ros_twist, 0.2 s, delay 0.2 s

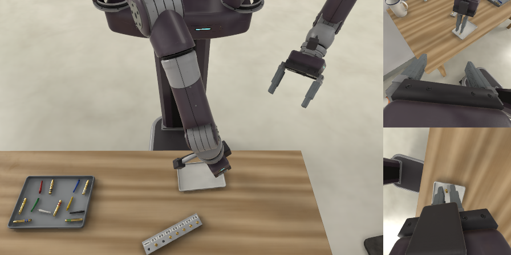R 468 121 41, -15 27 -95, 90 44 -1, 17. L 308 319 176, 62 -44 -65, -68 -72 -17, 94. Camera 819 28 720, -59 2 -81, 1 100 1

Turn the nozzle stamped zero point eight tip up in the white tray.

right_twist: {linear: {x: 0.000, y: 0.000, z: -0.005}, angular: {x: 0.00, y: 0.00, z: 0.00}}
right_gripper: {position: 0.017}
left_twist: {linear: {x: 0.000, y: 0.000, z: 0.000}, angular: {x: 0.00, y: 0.00, z: 0.00}}
left_gripper: {position: 0.094}
